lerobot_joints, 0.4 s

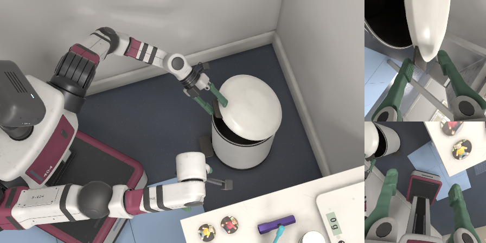R joints 109 -5 12 -155 110 -148, 491 95 837, 2 1 -100, 0 -100 -1, 100. L joints -21 43 76 -62 23 40, 368 445 473, 81 -13 -57, 56 48 68, 48. Torso joints 439. Camera 689 -177 2313, -20 26 -94, 87 48 -5
{"right_j1.pos": 109.3, "right_j2.pos": -5.0, "right_j3.pos": 11.5, "right_j4.pos": -154.7, "right_j5.pos": 110.2, "right_j6.pos": -147.7, "right_grip.pos": 100, "left_j1.pos": -21.3, "left_j2.pos": 42.9, "left_j3.pos": 76.3, "left_j4.pos": -62.1, "left_j5.pos": 23.3, "left_j6.pos": 40.3, "left_grip.pos": 48, "t1.pos": 439.1}

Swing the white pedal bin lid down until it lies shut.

{"right_j1.pos": 109.2, "right_j2.pos": -5.0, "right_j3.pos": 11.7, "right_j4.pos": -154.8, "right_j5.pos": 110.3, "right_j6.pos": -147.6, "right_grip.pos": 100, "left_j1.pos": -17.8, "left_j2.pos": 30.3, "left_j3.pos": 63.0, "left_j4.pos": -46.0, "left_j5.pos": 25.8, "left_j6.pos": 7.8, "left_grip.pos": 48, "t1.pos": 439.2}
